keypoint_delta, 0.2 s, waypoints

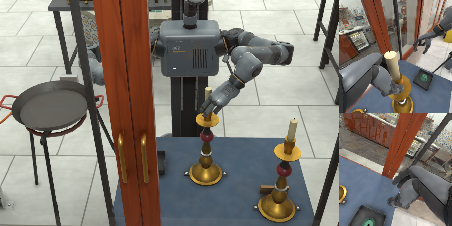R -164 1049 1239, 25 97 -4, -11 -1 -99, 40, tips 17 18 124, 26 75 125, 6 75 125, -13 41 67. L 119 961 1256, -38 89 27, 58 0 82, 38, tips 17 -19 124, 26 -73 124, 6 -73 124, -13 -42 57. Base. Camera 1314, -2 61 79, 100 3 0

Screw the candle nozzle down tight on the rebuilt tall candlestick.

R499500500501500500501500500t500499500i500501500m500501500r500500499 L509501522458500473499499446t500502500i500499500m500499500r500501504 B500500500
